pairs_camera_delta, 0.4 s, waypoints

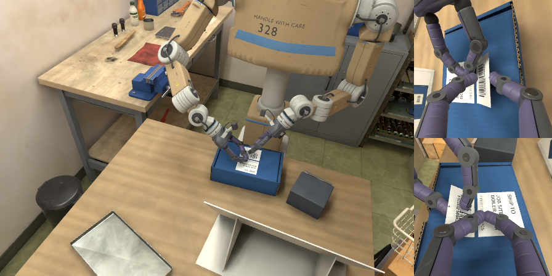R 141 72 1108, 73 65 21, -36 62 -70, 0, tips 0 -4 145, 0 7 146. L 170 43 1124, -68 65 34, 23 -25 94, 13, tips 0 15 146, 0 -15 146. Base. Camera 887, 4 -73 -68

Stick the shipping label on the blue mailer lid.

R: position x=-1 y=+4 z=+5 rotation rx=+0.3 ry=-0.3 rz=+0.5 thumb thumb_x=+0 thumb_y=+15 thumb_z=-7 index index_x=+0 index_y=-23 index_z=-12 | L: position x=-1 y=+1 z=+2 rotation rx=+8.5 ry=+1.7 rz=-1.4 grip=+1 thumb thumb_x=+0 thumb_y=+1 thumb_z=+0 index index_x=+0 index_y=+1 index_z=+0 | base forward=+0 left=+0 turn_left=+0.0
